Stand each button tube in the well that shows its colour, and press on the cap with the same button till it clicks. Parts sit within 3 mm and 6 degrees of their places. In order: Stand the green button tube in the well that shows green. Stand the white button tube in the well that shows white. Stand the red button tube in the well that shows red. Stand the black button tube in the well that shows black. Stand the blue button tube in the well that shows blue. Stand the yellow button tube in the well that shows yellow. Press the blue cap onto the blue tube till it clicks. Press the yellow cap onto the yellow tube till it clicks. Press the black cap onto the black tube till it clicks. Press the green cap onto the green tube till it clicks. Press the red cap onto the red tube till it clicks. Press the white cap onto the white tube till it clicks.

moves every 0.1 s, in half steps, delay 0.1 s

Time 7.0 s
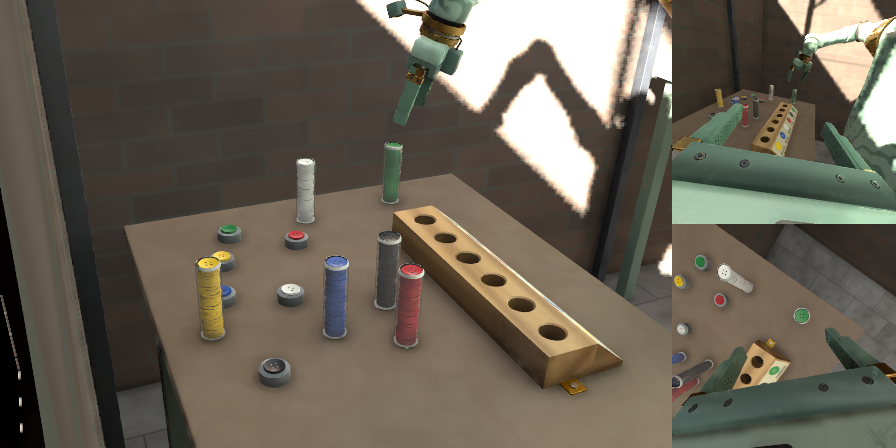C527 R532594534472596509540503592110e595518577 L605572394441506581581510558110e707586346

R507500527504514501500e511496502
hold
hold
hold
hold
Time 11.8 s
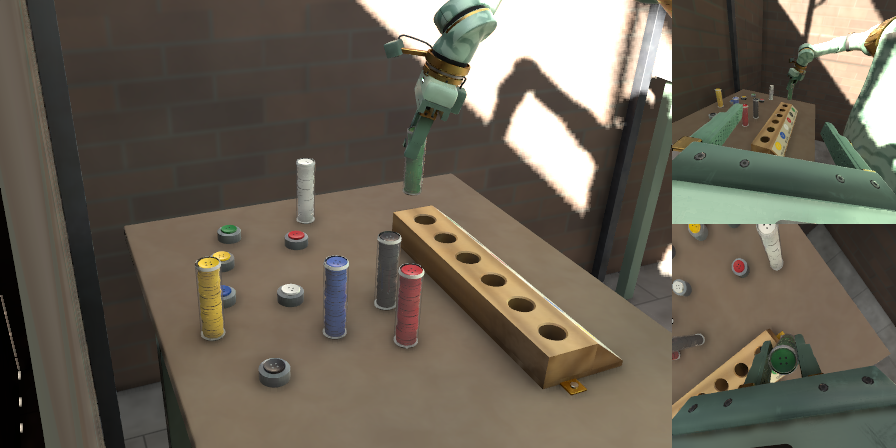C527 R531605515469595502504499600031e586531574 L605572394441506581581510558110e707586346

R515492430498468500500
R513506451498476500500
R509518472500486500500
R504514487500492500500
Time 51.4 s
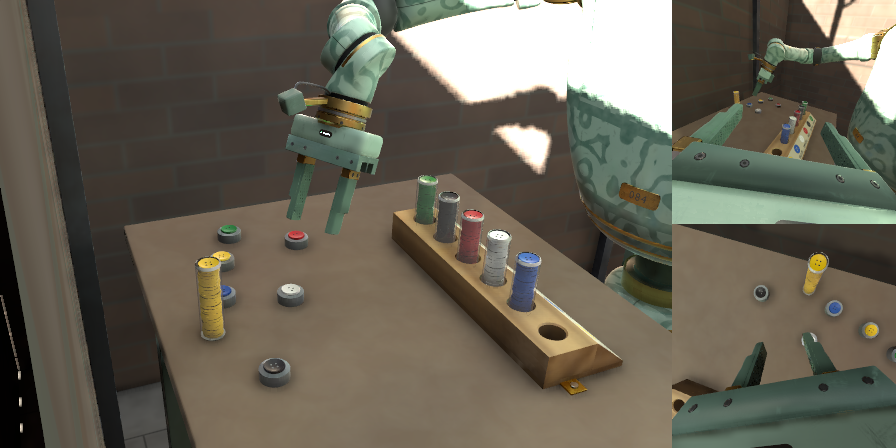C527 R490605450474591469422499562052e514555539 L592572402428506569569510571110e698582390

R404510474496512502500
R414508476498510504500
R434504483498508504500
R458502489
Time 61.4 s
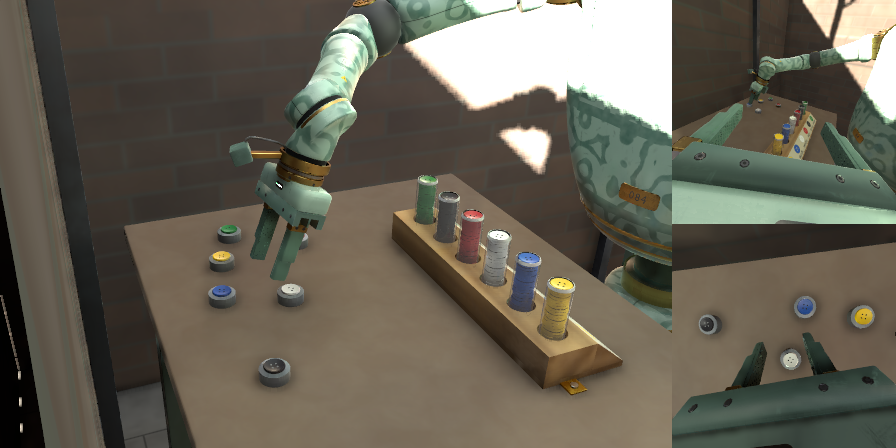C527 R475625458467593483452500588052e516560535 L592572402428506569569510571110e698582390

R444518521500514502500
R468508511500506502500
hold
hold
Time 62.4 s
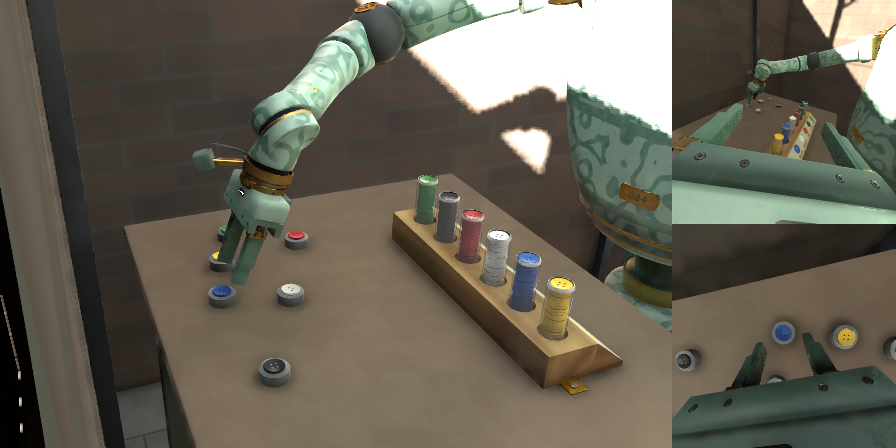C527 R465628461465593486461499592052e517561532 L592572402428506569569510571110e698582390

R496514498
R490530496
R488536494
R488534496
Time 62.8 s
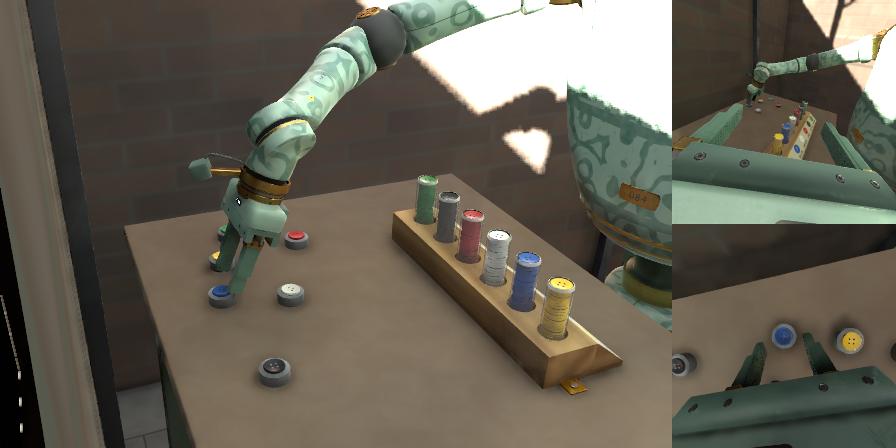C527 R463633461466593486461499592052e517563530 L592572402428506569569510571110e698582390

R490524498
R494514498
R498506500
R500502500
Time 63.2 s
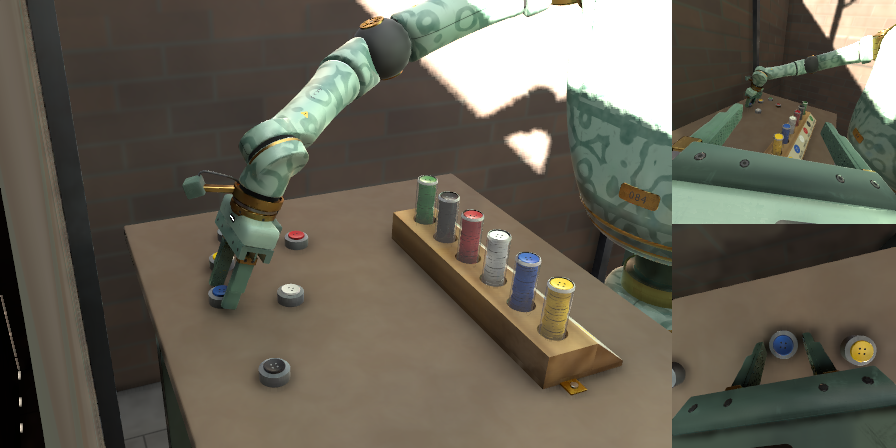C527 R461637460466593486460499592052e519566526 L592572402428506569569510571110e698582390

hold
R500498500500500500474
hold
hold
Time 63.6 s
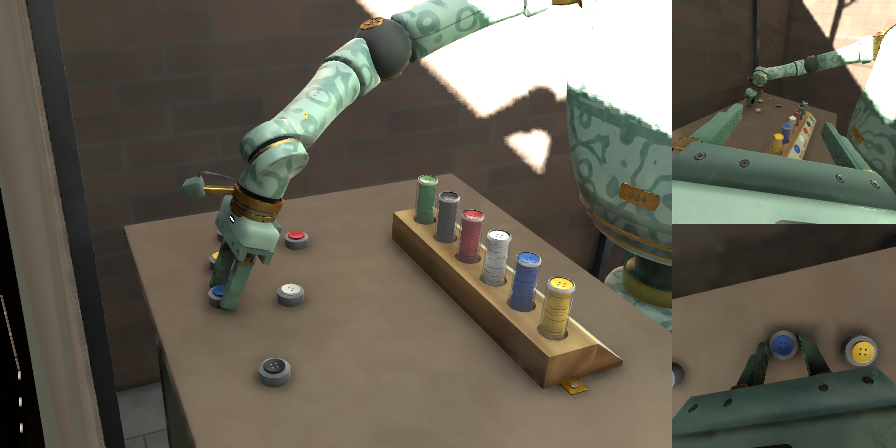C527 R461638460466593486461499592037e519566525 L592572402428506569569510571110e698582390

hold
R502496500
R504478500
R510456500
R538444497500492500500
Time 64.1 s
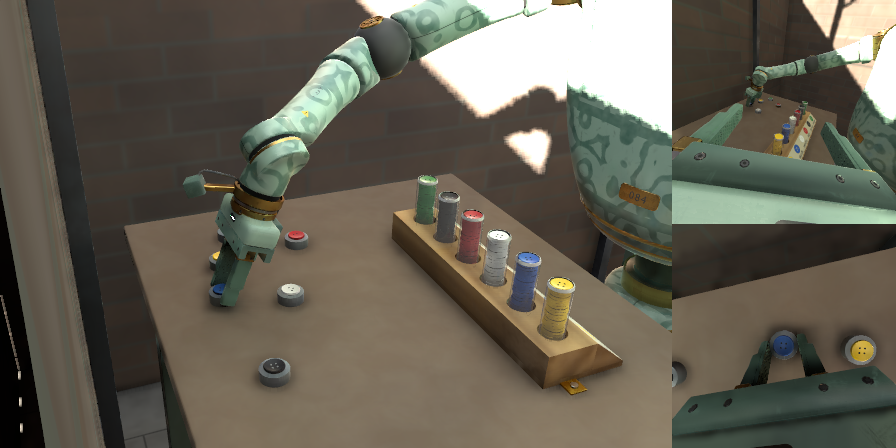C527 R461636460465593486460499592037e519565526 L591572402428506569569510571110e698582390

R570444495500482500500
R592452492500478500500
R602458492500476498500
R608464490500476498500
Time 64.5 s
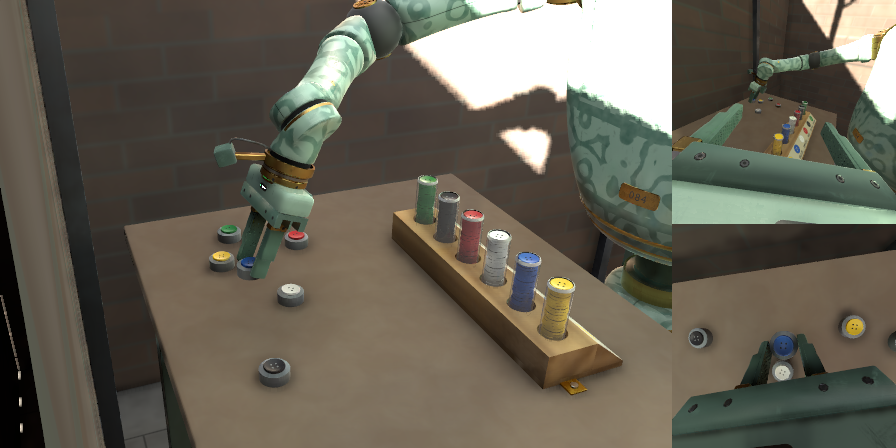C527 R474624458466592482451499587037e516560536 L592572402428506569569510571110e698582390

R606466490500476498500
R608466490502476498500
R608466490502476498500e494480502
R610466492500476498500
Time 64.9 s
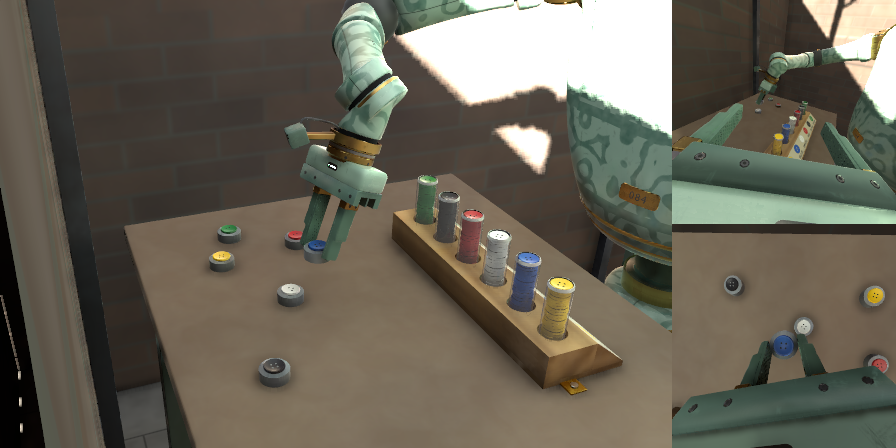C527 R497616456470592476436499577037e515557541 L592572402428506569569510571110e698582390

R610464492500474498500
R608464490500474498500
R608464488500476498500
R608466490502476498500
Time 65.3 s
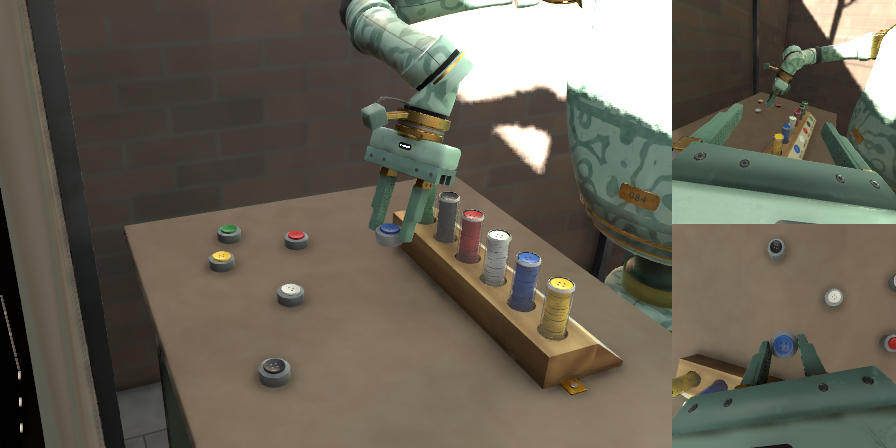C527 R521609454475592471423500564037e514553540 L592572402428506569569510571110e698582390

R608466490502476500500
R604472490500476500500
R594480492500478498500
R568498495500486498500
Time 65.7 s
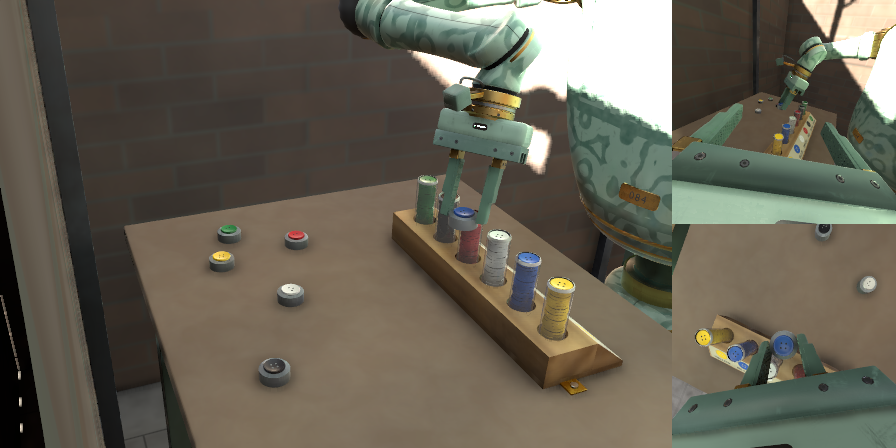C527 R544602452481593467413499549037e514551530 L592572402428506569569510571110e698582390

R538514497500492500500e504500476
R516514500e502496490
hold
R502500500
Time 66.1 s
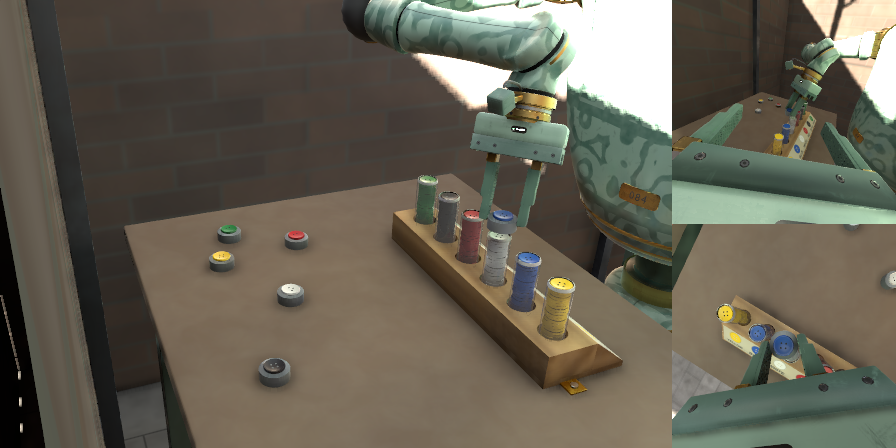C527 R554603451483593466409499542037e515551524 L592572402428506569569510571110e698582390

hold
R500500500
hold
hold
R514500484
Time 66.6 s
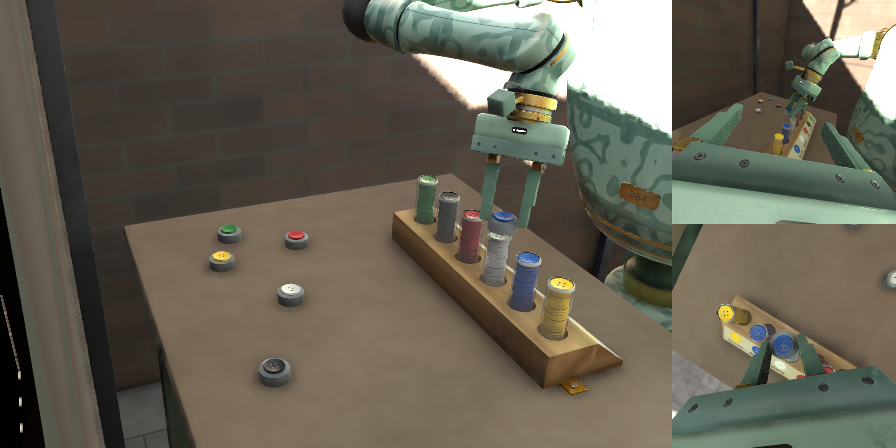C527 R554603451484593466409499542037e515551524 L592572402428506569569510571110e698582390

R525500466e509490450
R531506455e511478438
R531512457e513476442
R520516476e509490466
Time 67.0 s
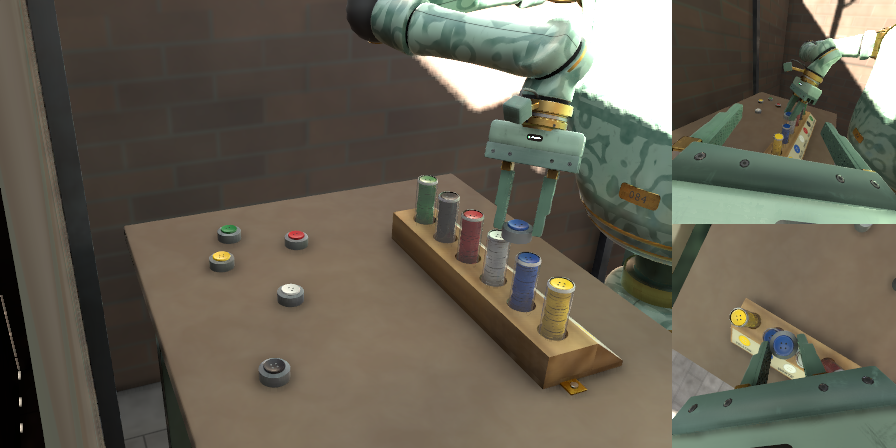C527 R558604445483593466409499542037e516548514 L592572402428506569569510571110e698582390

R508520494
R502522500
R500522500
R500522500
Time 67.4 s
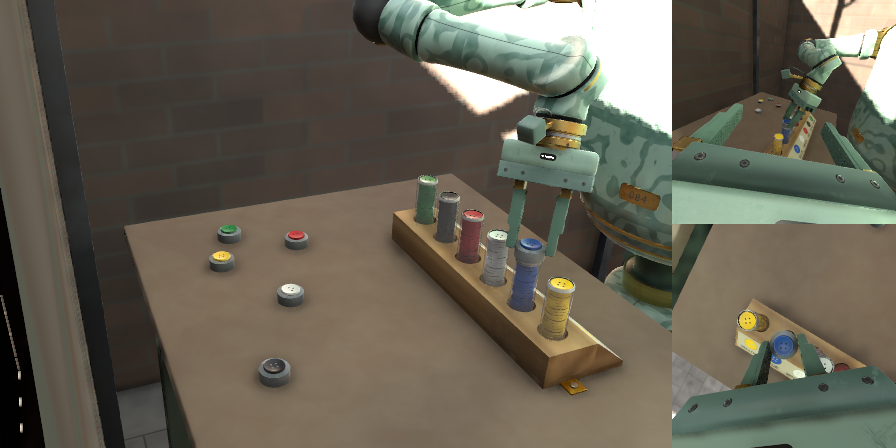C527 R561608441483593466410499543037e518549510 L592572402428506569569510571110e698582390

R500520502e500502500
R500518502e500494498
R500526502e502500496
Re502506498
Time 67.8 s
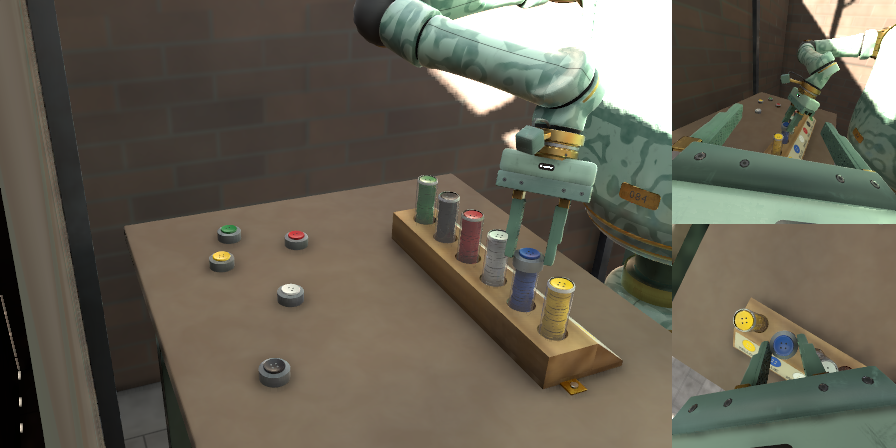C527 R561611441483592465409499542037e518549510 L592572402428506569569510571110e698582390

hold
hold
R500514502
R500504502504500498515
R502502502
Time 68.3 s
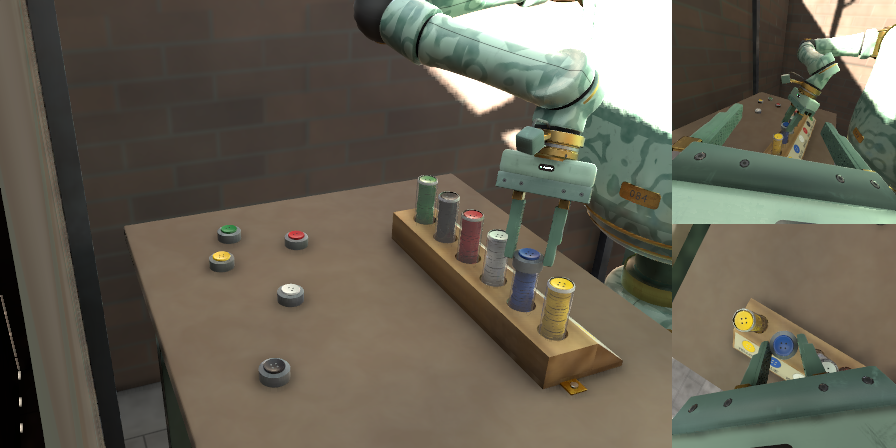C527 R561611441483592464409499542037e518548509 L592572402428506569569510571110e698582390

hold
L502498502
R500496502
R496478502
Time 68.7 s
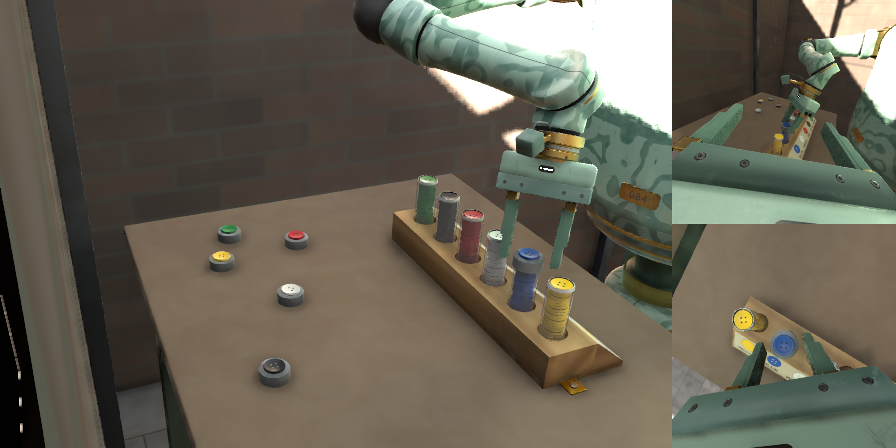C527 R561612441483592466409499542052e518548509 L592572402428506569569510571110e698582390

R486458506500502500500
R460458517500508500500
R433470529502512500500
R413492540500514498500
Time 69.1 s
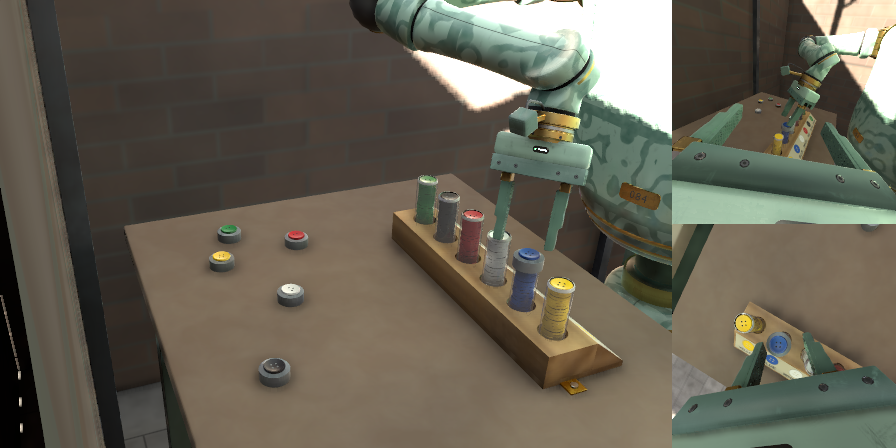C527 R557605443482592466411499545052e516544513 L592572402428506569569510571110e698582390

R405512544500516500500
R401524544500518500500
R403528544500518500500
R403528544500518502500
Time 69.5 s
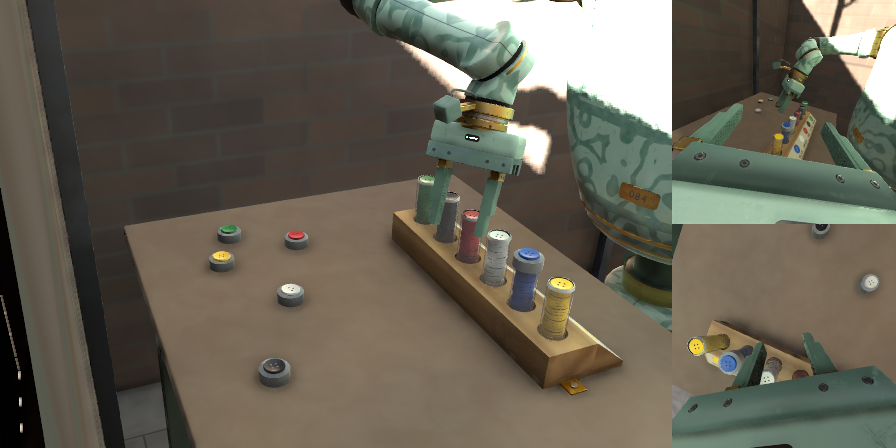C527 R536606452479593469417500555052e512544532 L592572402428506569569510571110e698582390

R401528544500518502500
R401528544500518500500e503500558
R403528544500518500500
R401528544500518502500
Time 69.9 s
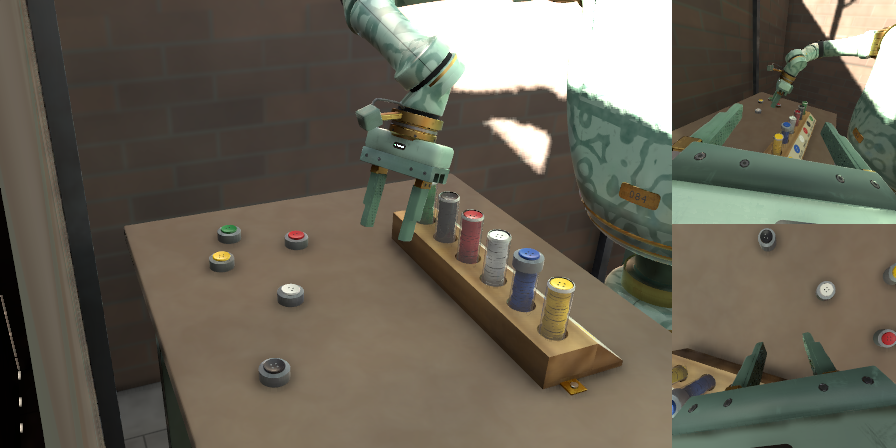C527 R514613462475593472425500566052e513545546 L592572402428506569569510571110e698582390

R403528544500516502500
R403526544500518500500
R403526544500518500500
R403528544500518502500
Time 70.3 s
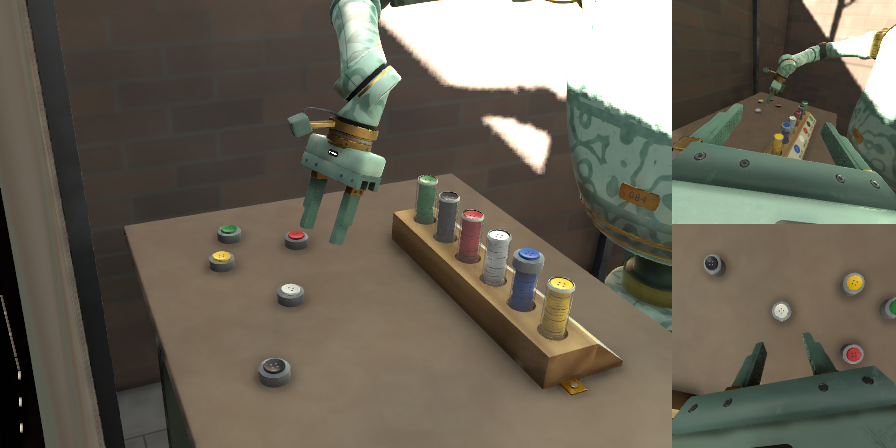C527 R493619472472593476434500575052e514547554 L592572402428506569569510571110e698582390

R403528544500518502500
R407526542500516500500
R415524538500514500500
R435518529500512502500
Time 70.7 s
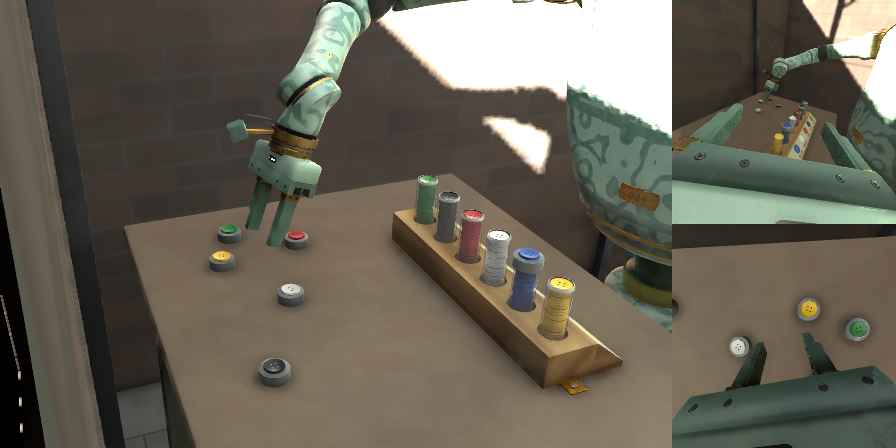C527 R471625481469593480445500583052e515549555 L592572402428506569569510571110e698582390

R458510517
R480504506500502502500
hold
hold
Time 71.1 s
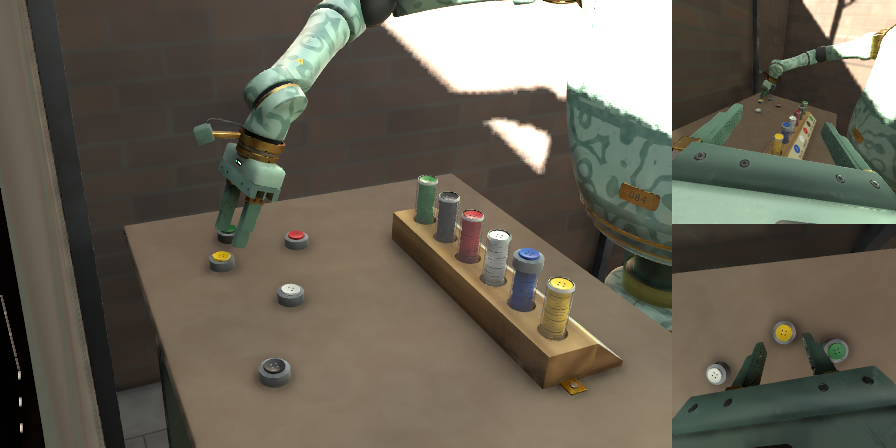C527 R461628486468593481449500586052e515551553 L592572402428506569569510571110e698582390

hold
R502500502
hold
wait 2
R496514496
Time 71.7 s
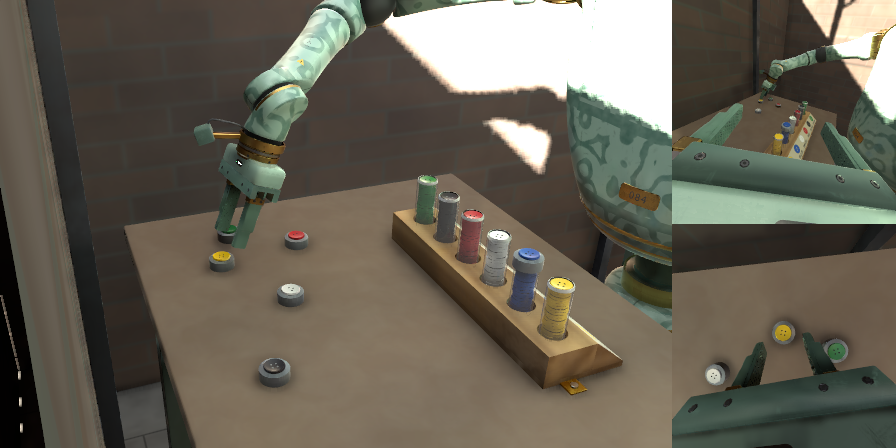C527 R461628486467593481449499586052e515551554 L592572402428506569569510571110e698582390

R490530494
R488536492
R488530492
R492524496
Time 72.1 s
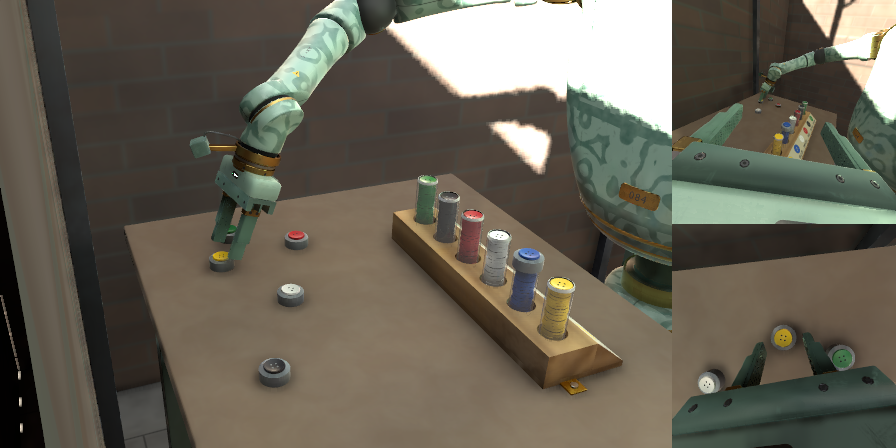C527 R459634485467593482449499586052e515554550 L592572402428506569569510571110e698582390

R494514498
R498506498
hold
hold
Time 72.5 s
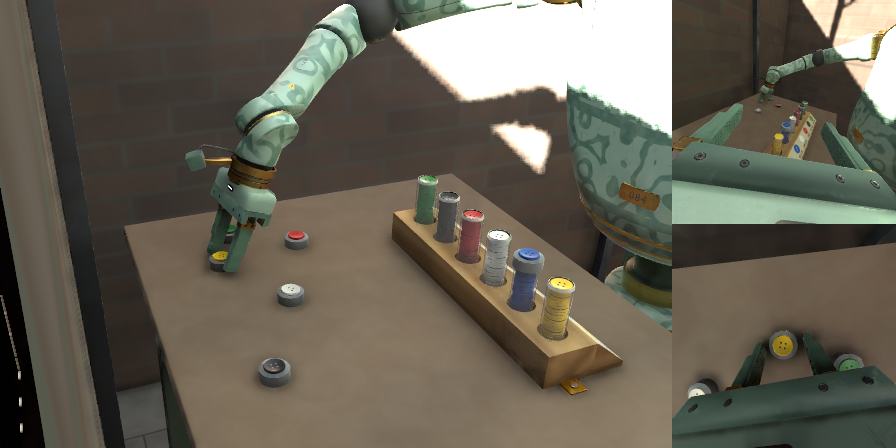C527 R458638484467593482449499586052e515557547 L592572402428506569569510571110e698582390

R500500502500500500474
hold
hold
R502498500
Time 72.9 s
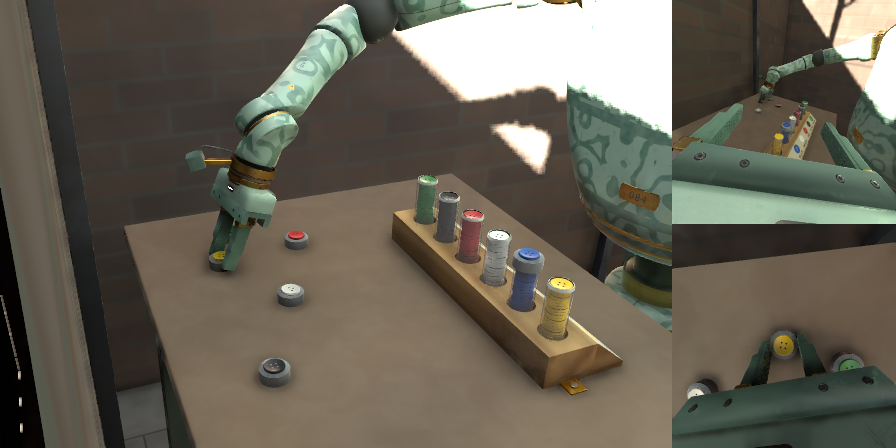C527 R458638484467593482449499586037e515557547 L592572402428506569569510571110e698582390

R502494500e496490498
R502478500
R508460496
R532450485500494500500
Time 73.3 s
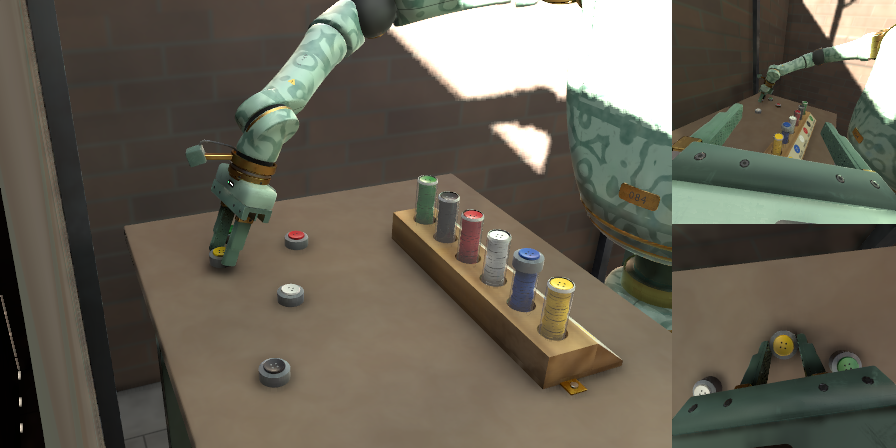C527 R458634484467593481449499586037e515555548 L592572402428506569569510571110e698582390

R558446473500488500500
R577456465500484498500
R589466458500482498500
R595470454500480500500
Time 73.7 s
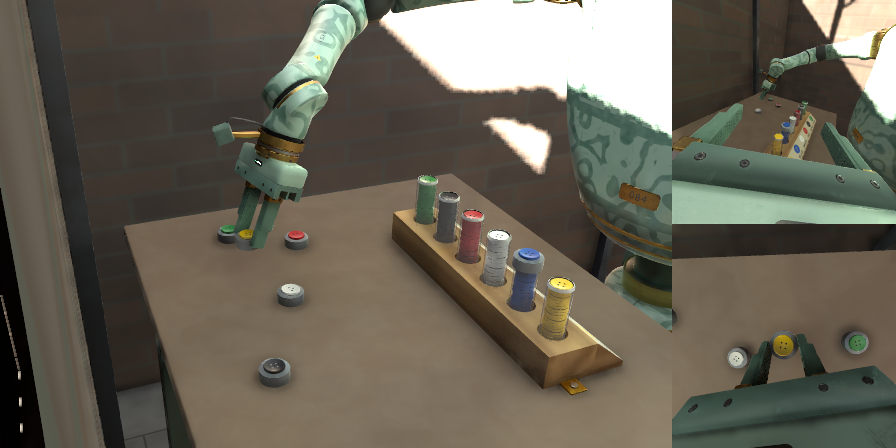C527 R471624477469593478441499581037e514549552 L592572402428506569569510571110e698582390

R593472456500482498500
R595472456500482498500
R595472456500482500500
R595472454500480500500
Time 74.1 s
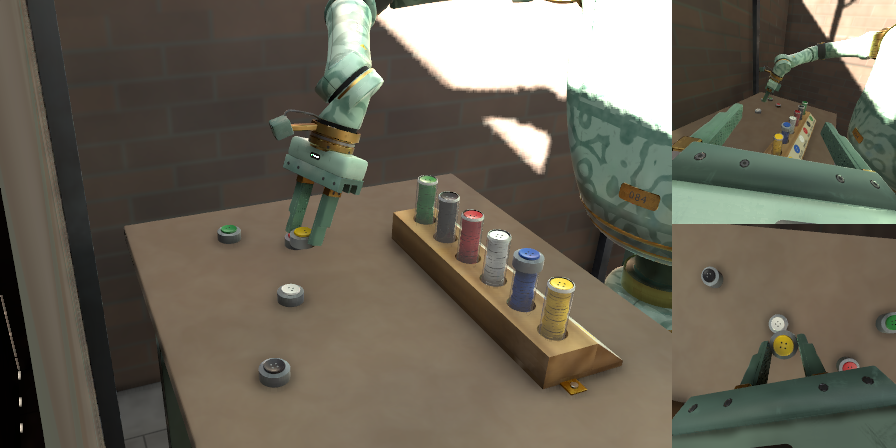C527 R492618468472593474431499572037e514547552 L592572402428506569569510571110e698582390

R593472454500480498500e493486464
R593472456500482498500
R595470456500482500500
R593472456500482500500
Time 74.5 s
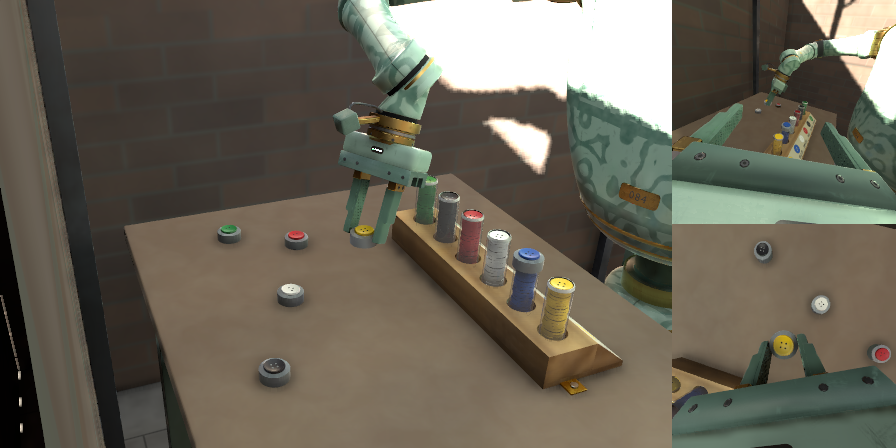C527 R512612458476593471421499562037e513545544 L592572402428506569569510571110e698582390

R593470456500482498500
R593472456500482498500
R593472456500482500500
R593472458500480500500
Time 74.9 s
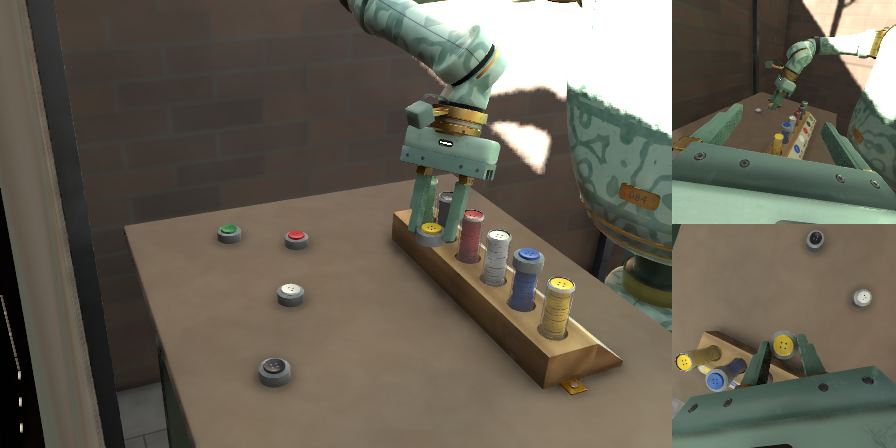C527 R533606448481593468414500550037e512543532 L592572402428506569569510571110e698582390

R591472458500482500500e513482424
R587478460500484500500
R579488463500484498500
R556504473500488498500
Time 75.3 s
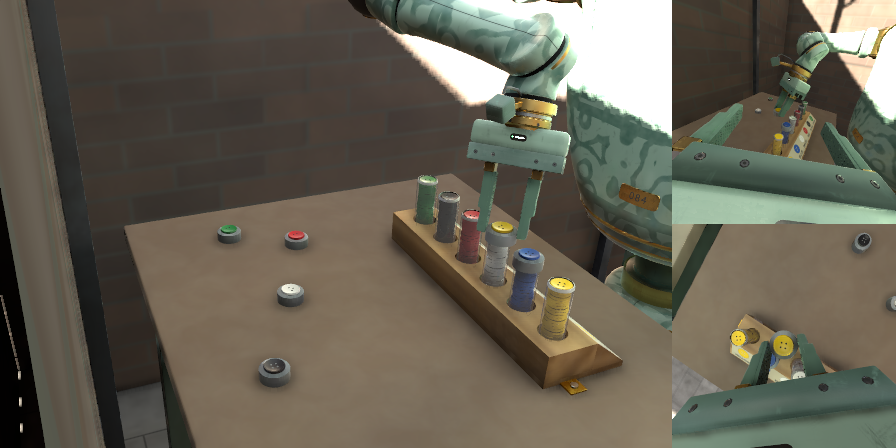C527 R553601438485593465408499538037e515540515 L592572402428506569569510571110e698582390

R530516487500494500500
R514514496
hold
hold
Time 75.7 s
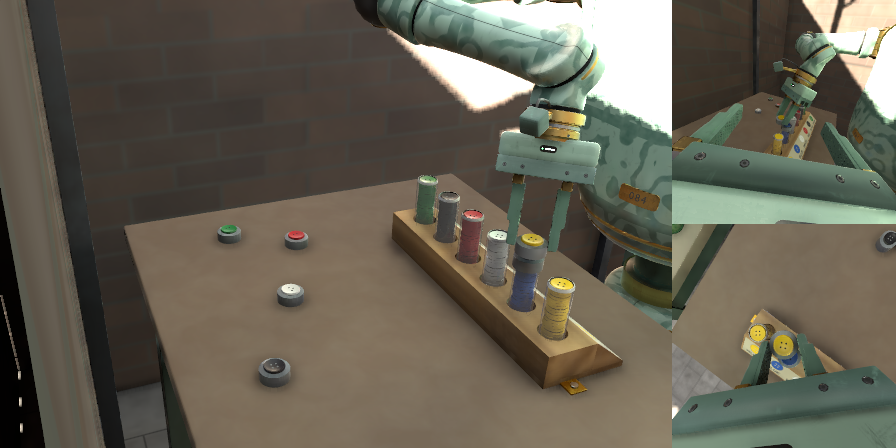C527 R559603435487593465406499534037e518542508 L592572402428506569569510571110e698582390

hold
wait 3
R514498486
R527500469
R535506459
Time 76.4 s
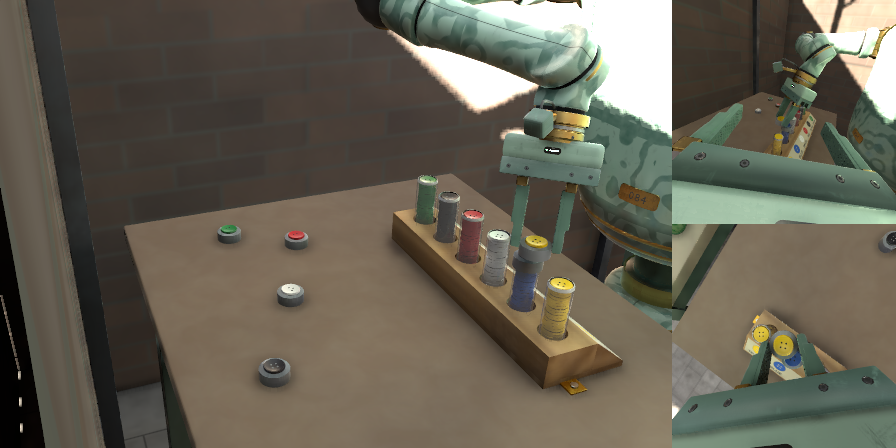C527 R561603433487593465406499535037e519542506 L592572402428506569569510571110e698582390

R535512459
R524518476
R508520494
R500522502
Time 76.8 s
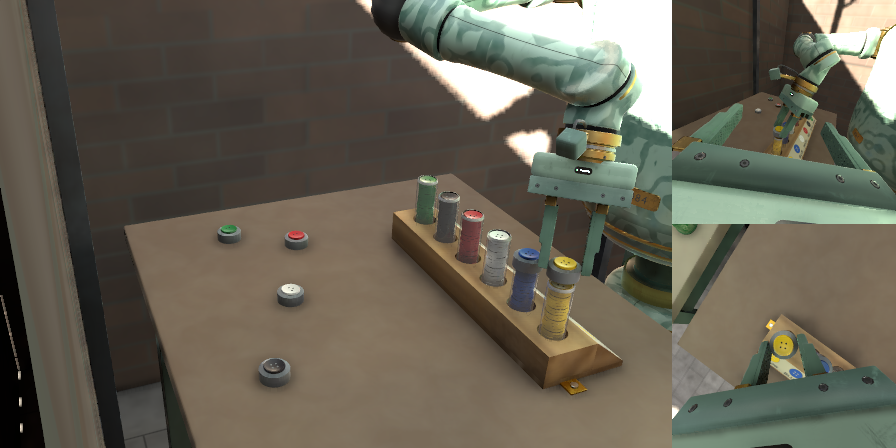C527 R567606426486593465406499535037e524544497 L592572402428506569569510571110e698582390

R500522500
R502520500
R502520502
R500520502
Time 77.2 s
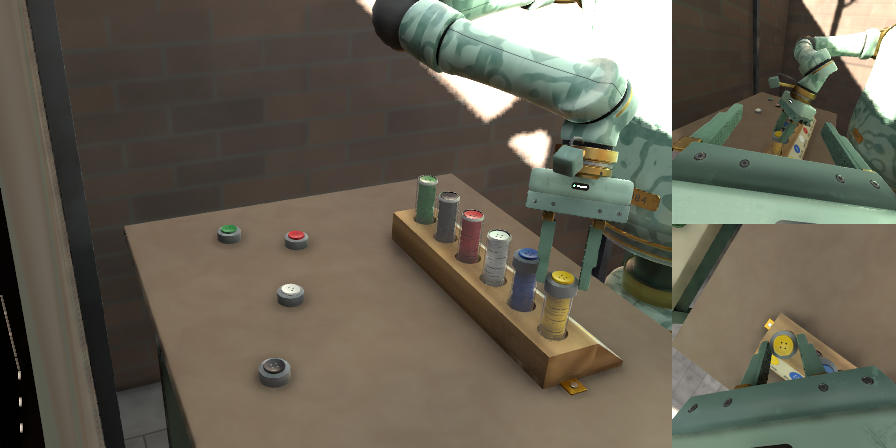C527 R567611426486593465406499535037e524547497 L592572402428506569569510571110e698582390

R500524502
R500524502
hold
hold
hold
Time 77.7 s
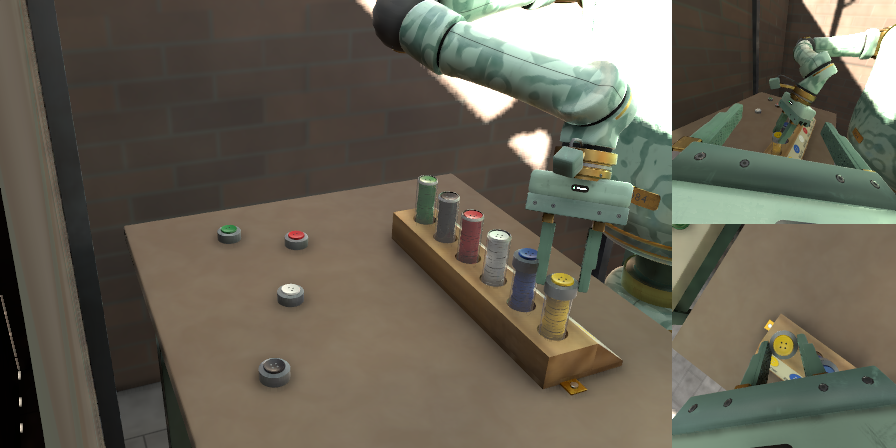C527 R567611426486592463406499535037e524548497 L592572403428506569569510571110e698582390

R500512502
R500504502504498498515
R500502502
hold
hold
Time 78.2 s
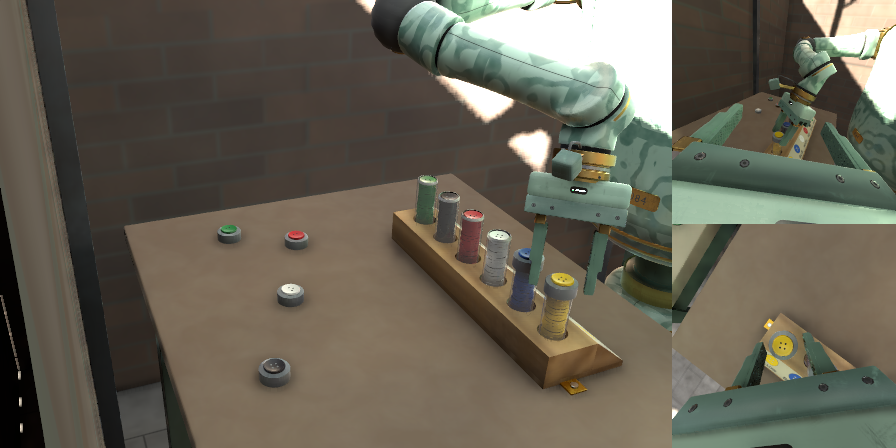C527 R567612426487593465406499534052e524548497 L592572402428506569569510571110e698582390

R500494502
R496476500500502500500
R488460500
R462462499500506500500
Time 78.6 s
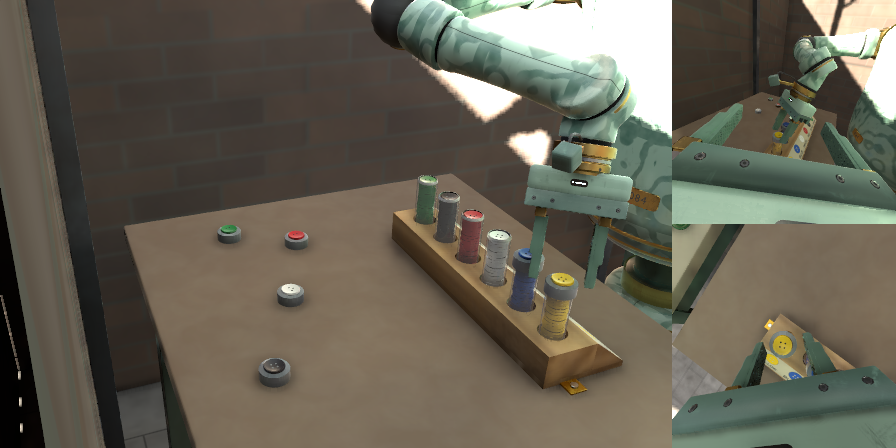C527 R566608426487593465406500534052e524547497 L592572402428506569569510571110e698582390

R430476495498510500500
R408500496498512500500
R398520496498514502500
R396532494498516502500
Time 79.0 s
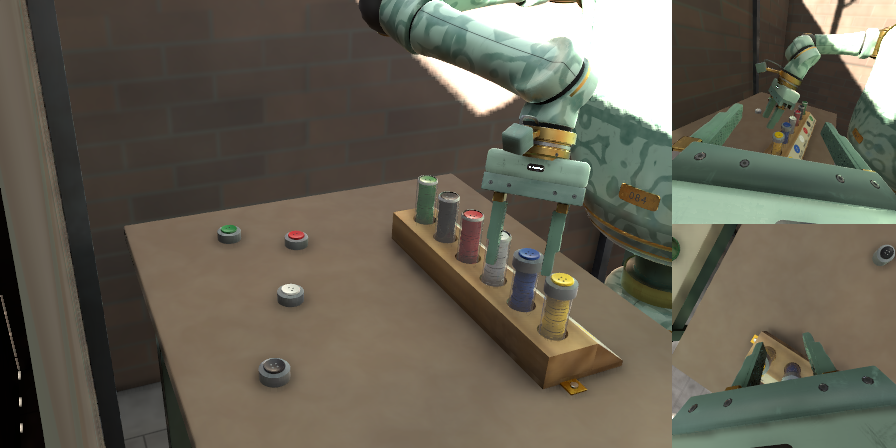C527 R550605426484592465409500541052e520544504 L592572402428506569569510571110e698582390

R396534494498514502500
R396536494498514502500
R396536496496516502500
R396538496496516502500
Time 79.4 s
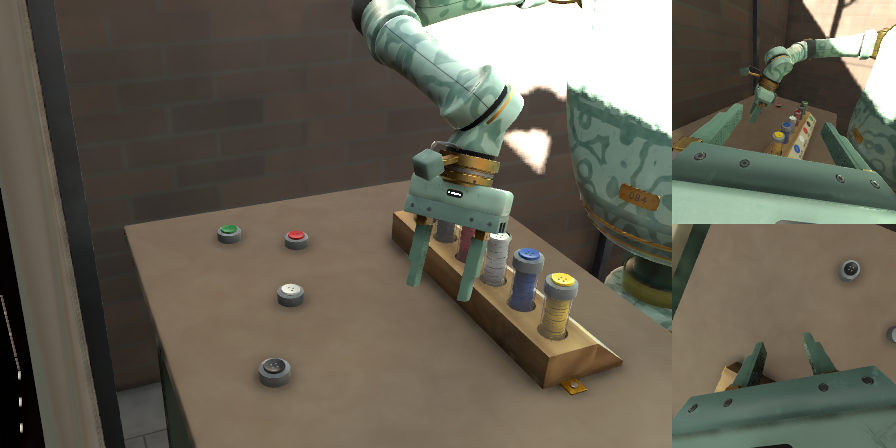C527 R527613424479592466414500551052e518548511 L592572402428506569569510571110e698582390

R396538494496514504500
R398536494498514504500
R398536494498514502500
R402534494496514502500
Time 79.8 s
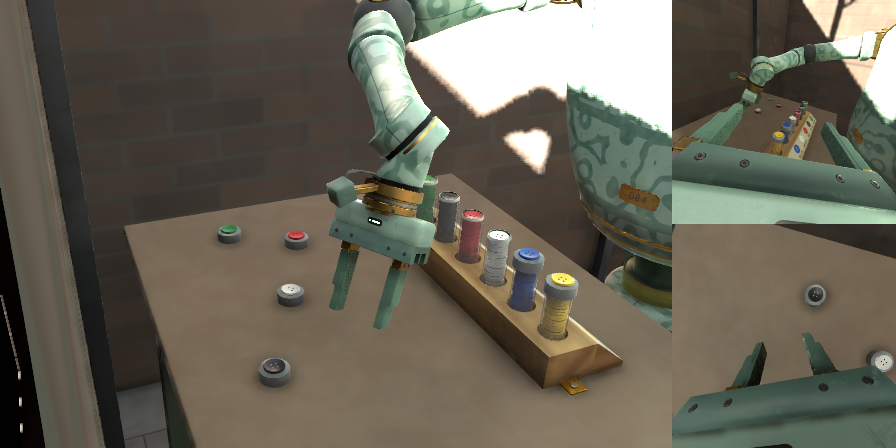C527 R504622423474591467420499561052e518553512 L592572402428506569569510571110e698582390

R410532496496512502500
R432524495498508502500
R456516497498506502500
R480506496
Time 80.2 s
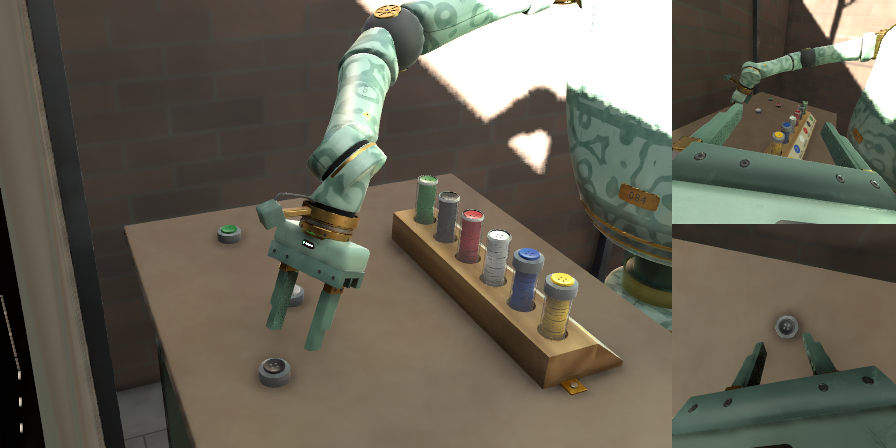C527 R486628423471590468425500567052e521558508 L592572402428506569569510571110e698582390

hold
R502498500
hold
hold
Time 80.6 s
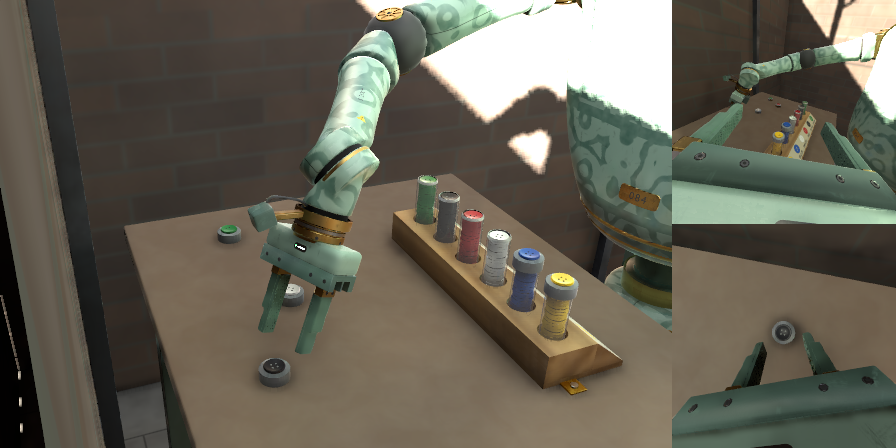C527 R485628422470590468426500567052e522559507 L592572402428506569569510571110e698582390

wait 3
R496514494
R492530488
R490534488
R490530488
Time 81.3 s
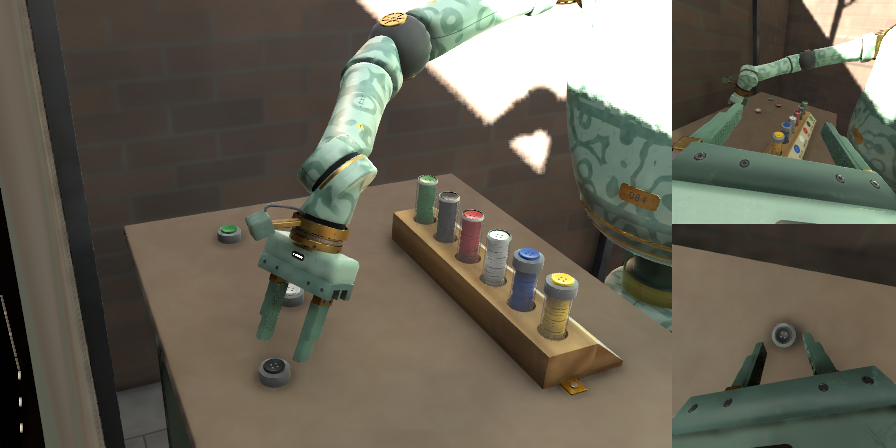C527 R484632421471590468426500567052e524561504 L592572402428506569569510571110e698582390

R494524492
R496514494
R498506498
hold
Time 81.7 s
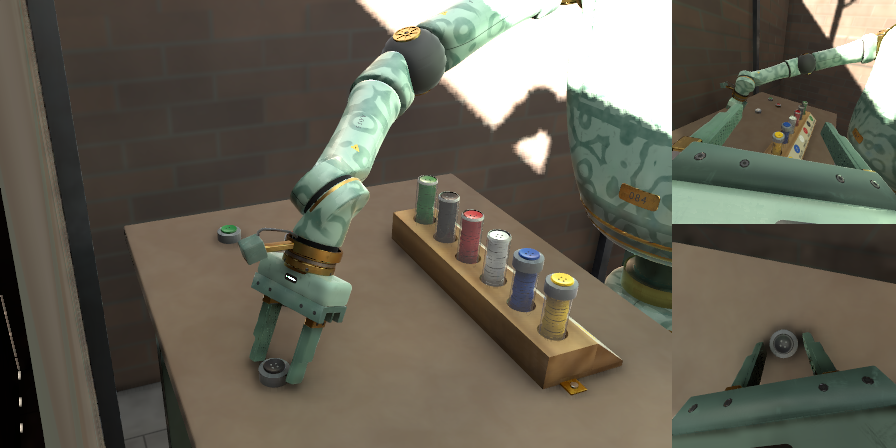C527 R482637419471590468426500567052e529564498 L592572402428506569569510571110e698582390

hold
R500500502500500500474
hold
hold
